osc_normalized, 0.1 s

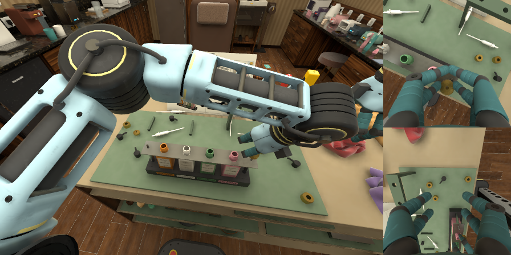R 442 -349 257, 0 0 -100, -100 -1 0, 55, tips 19 -36 131, 19 35 131, -19 35 131, -19 -35 131. L 395 -130 195, 36 15 -92, 40 -91 1, 0, tips 19 8 127, 19 -3 125, -19 -17 130, -19 18 130. Base. Camera 132 7 546, 66 9 -74, 13 -99 0

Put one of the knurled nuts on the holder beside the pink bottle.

[0.000, 0.000, 0.000, 0.000, 0.000, 0.000, 0.00, 0.000, 0.000, 0.000, 0.000, 0.000, 0.000, 0.000, 0.000, 0.000, 0.000, 0.000, 0.000, 0.001, -0.004, 0.000, 0.000, 0.000, 0.000, 1.00, 0.000, 0.000, 0.000, 0.000, 0.000, 0.000, 0.000, 0.000, 0.000, 0.000, 0.000, 0.000, 0.000, 0.000, 0.000]
